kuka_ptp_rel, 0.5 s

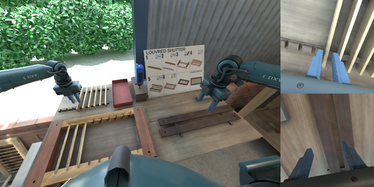R joints 99 77 -104 110 -90 84 -62, 399 -384 106, 0 0 -100, -100 -8 0, 60. L joints 92 39 -109 67 -82 75 -149, 572 295 56, 0 1 -100, 8 -100 -1, 20. Torso joints 410. Base. Head -9 43. Camera 112 -12 493, 72 -11 -68, -15 -99 0

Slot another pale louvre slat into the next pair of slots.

R: PTP_REL {A1 -0.01, A2 -0.08, A3 0.00, A4 -0.07, A5 0.02, A6 0.01, A7 0.01}
L: PTP_REL {A1 -0.55, A2 -0.48, A3 0.05, A4 -1.04, A5 0.03, A6 -0.28, A7 -0.52}
